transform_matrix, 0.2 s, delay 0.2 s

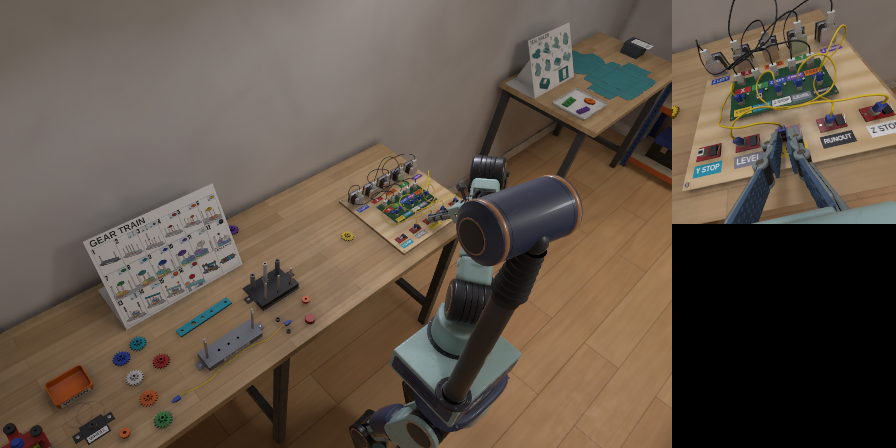R 465 -465 52, 65 4 -76, 6 -100 -1, 11. Base. Camera -278 822 1384, 49 -51 -71, -64 -76 9
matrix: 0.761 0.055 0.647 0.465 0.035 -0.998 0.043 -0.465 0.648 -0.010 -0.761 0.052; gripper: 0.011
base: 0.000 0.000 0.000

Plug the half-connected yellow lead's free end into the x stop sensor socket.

matrix: 0.806 0.052 0.590 0.467 0.038 -0.999 0.036 -0.464 0.591 -0.007 -0.807 0.048; gripper: 0.000
